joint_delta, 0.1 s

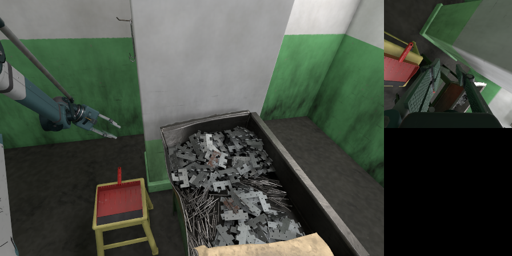R joints -49 46 138 -41 81 -31, 797 571 749, 60 -31 -74, 78 -1 63, 48. Torso joints 19. Camera 185 -266 1561, 68 38 -63, 52 -85 6

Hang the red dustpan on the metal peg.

R526481522601471552500
